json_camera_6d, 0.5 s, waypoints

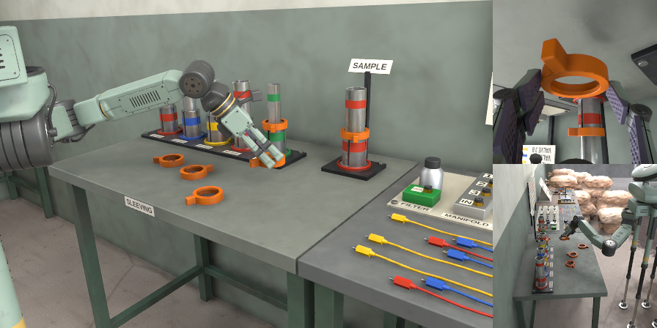R 56 -27 1076, 68 66 32, -12 -33 93, 69. Base. Camera 412, -5 -94 -34
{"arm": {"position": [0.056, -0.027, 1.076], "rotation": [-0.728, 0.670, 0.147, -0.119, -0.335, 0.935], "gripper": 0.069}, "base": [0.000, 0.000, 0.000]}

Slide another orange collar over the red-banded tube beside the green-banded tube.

{"arm": {"position": [0.010, -0.203, 1.162], "rotation": [-0.577, 0.793, -0.193, -0.600, -0.251, 0.760], "gripper": 0.054}, "base": [0.000, 0.000, 0.000]}
